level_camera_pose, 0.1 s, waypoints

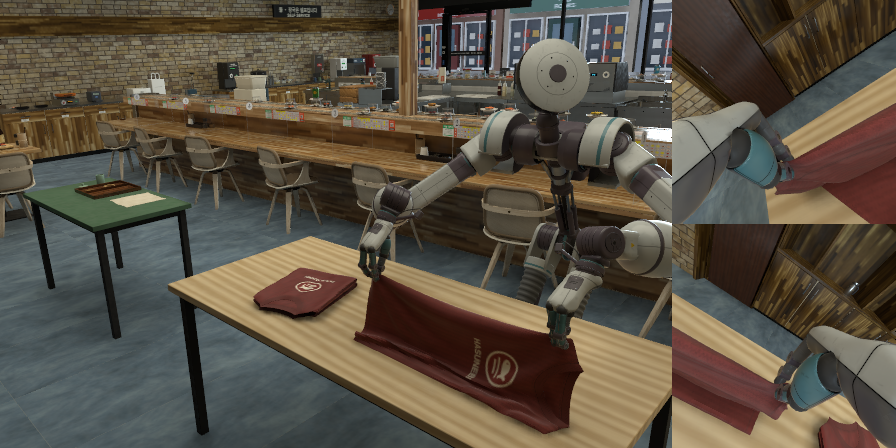R 100 692 1649, -2 100 -2, -72 -3 -69, 0, tips 23 50 153, 31 67 155, 4 58 153. L 515 694 1215, -3 100 -2, 72 3 69, 0, tips 22 -45 154, 31 -63 155, 6 -65 154. Base. Camera 909, -1 30 95, 100 4 0
R525673662498600498428497431000t500500500i500500500m500500500 L629674554497600498572503569000t500500500i500500500m500500500 B500500500

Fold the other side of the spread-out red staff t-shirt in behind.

R521667659496600496428494431000t504536483i498474488m503491495 L625667550496600496572506569000t504458481i497528487m501511494 B499500500
